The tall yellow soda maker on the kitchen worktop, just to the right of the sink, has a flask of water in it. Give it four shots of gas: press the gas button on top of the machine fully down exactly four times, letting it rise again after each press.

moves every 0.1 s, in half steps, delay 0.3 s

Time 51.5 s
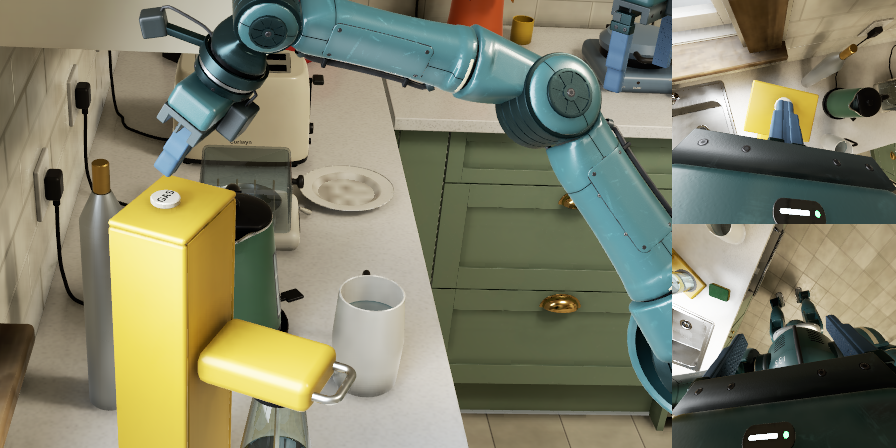C530 R598624567500600500568500573110e664595591 L462635510453587518537500593000e559610510

L495514505
L494524509
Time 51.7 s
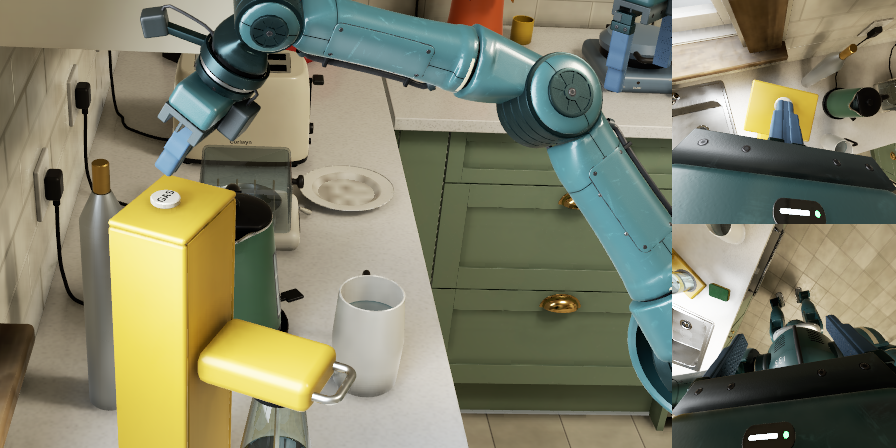C530 R598624567500600500568500573110e664595591 L462635510453587518537500593000e559610510

L494532507
L495534505
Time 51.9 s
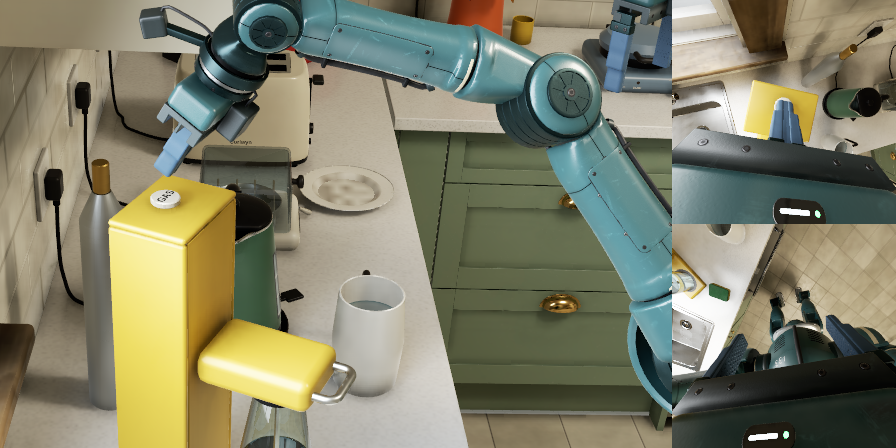C530 R598624567500600500568500573110e664595591 L462636510453586518537500593000e559610510

L495534503e503500505
L498530501
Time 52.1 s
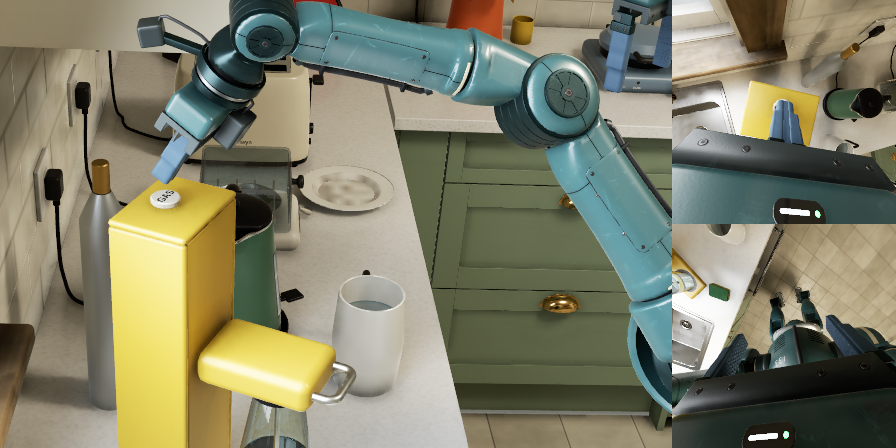C530 R598624567500600500568500573110e664595591 L461639511453587518537500593000e558611511

L498518500
hold
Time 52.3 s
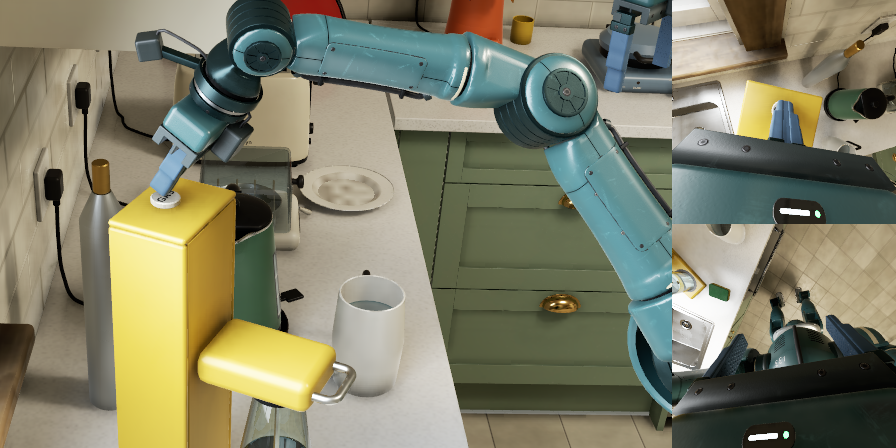C530 R598624567500600500568500573110e664595591 L460643512453587518537500593000e559611513

hold
L500504500
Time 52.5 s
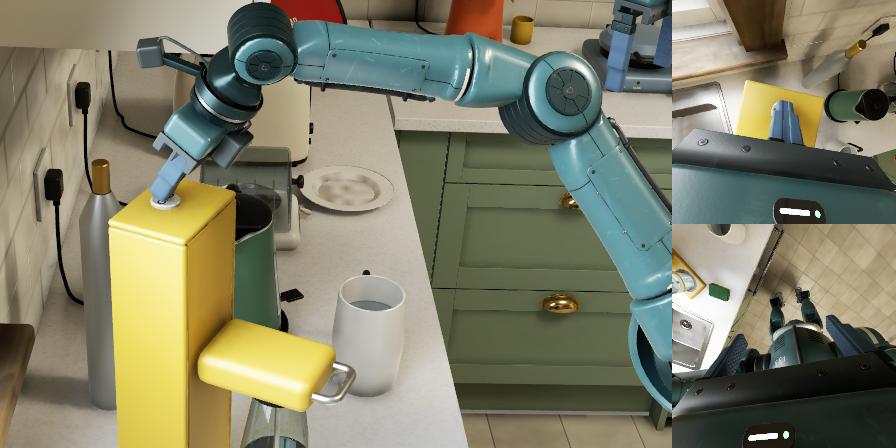C530 R599624567500600500568500574110e664594591 L460643512452586518537501593000e559611513

L502490499
L502478499
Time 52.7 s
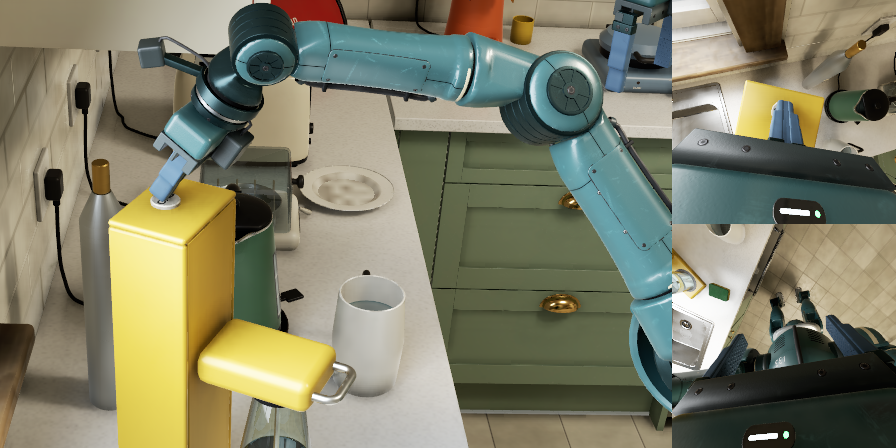C530 R599624567500600500568500573110e664594591 L460643512452586518537501593000e559611513

L502476499
L502494500
